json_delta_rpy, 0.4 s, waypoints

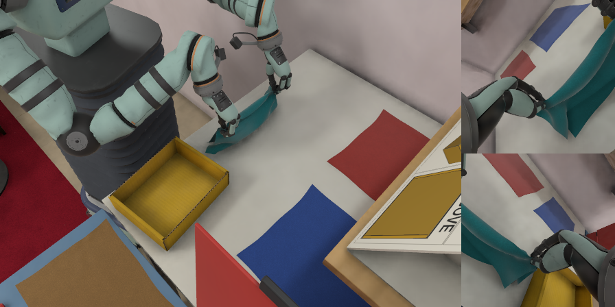R 443 -29 106, -17 5 -98, 95 -27 -18, 0, tips 12 38 102, 17 47 105, 2 46 104. L 485 163 90, -10 3 -99, -96 27 10, 0, tips 15 -41 102, 18 -49 105, 3 -41 102. Base. Camera 739 -505 780, -29 50 -81, 87 49 -1

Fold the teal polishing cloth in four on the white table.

{"right": {"position": {"x": 23.6, "y": -5.0, "z": -0.1}, "rotation": {"roll": 0.7, "pitch": 2.2, "yaw": -0.1}, "thumb": {"thumb_x": 5.9, "thumb_y": 31.5, "thumb_z": -21.1}, "index": {"index_x": -0.9, "index_y": -23.0, "index_z": -13.3}, "middle": {"middle_x": 2.0, "middle_y": -9.8, "middle_z": -5.0}}, "left": {"position": {"x": 2.3, "y": -0.3, "z": -2.3}, "rotation": {"roll": 0.4, "pitch": 0.5, "yaw": 0.0}, "thumb": {"thumb_x": 3.5, "thumb_y": -28.7, "thumb_z": -20.1}, "index": {"index_x": -2.3, "index_y": 27.8, "index_z": -15.1}, "middle": {"middle_x": 1.1, "middle_y": 5.5, "middle_z": -3.2}}}
